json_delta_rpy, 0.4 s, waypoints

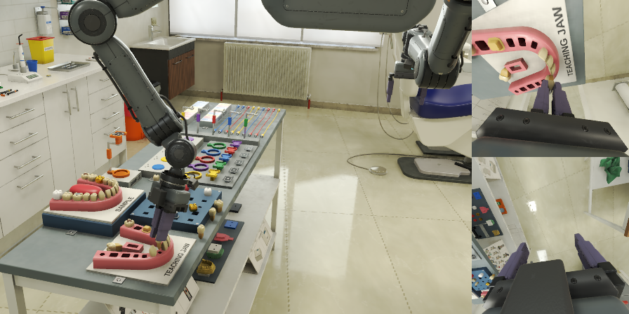R 605 -213 305, 0 0 -100, 0 -100 0, 94. L -94 384 84, -33 17 -93, -48 -88 1, 12. Base. Camera -1032 -28 690, 91 22 -37, 24 -97 3

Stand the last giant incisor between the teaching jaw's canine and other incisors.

{"right": {"position": {"x": 0.0, "y": -0.1, "z": 0.1}}, "left": {"position": {"x": 1.2, "y": -0.6, "z": -14.5}, "rotation": {"roll": -0.1, "pitch": 0.3, "yaw": -0.4}, "grip": 0.10}}
